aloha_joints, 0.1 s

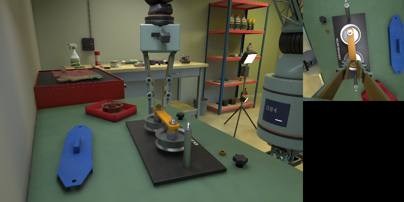R joints 0 39 103 0 38 115, 802 -2 127, 0 0 -100, 91 -42 0, 26. Torso joints 160. Camera 1119 573 314, -43 -86 -28, -89 45 0
[0.001, 0.680, 1.789, -0.006, 0.672, 2.003, 0.15, 0.160]

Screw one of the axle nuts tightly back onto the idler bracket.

[0.002, 0.679, 1.790, -0.005, 0.670, 1.636, 0.15, 0.160]
